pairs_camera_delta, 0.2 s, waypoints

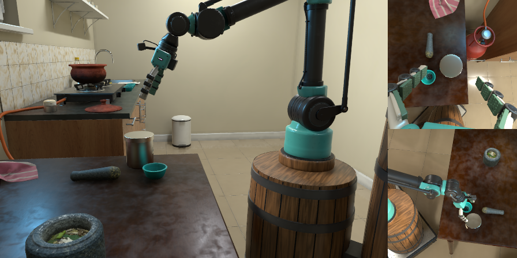R -159 -113 1004, -42 87 25, 10 -23 97, 115. Camera 385, 0 -97 -24

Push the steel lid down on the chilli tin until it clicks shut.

position x=+1 y=-3 z=+0 rotation rx=+0.0 ry=-0.1 rz=+0.2 grip=+1
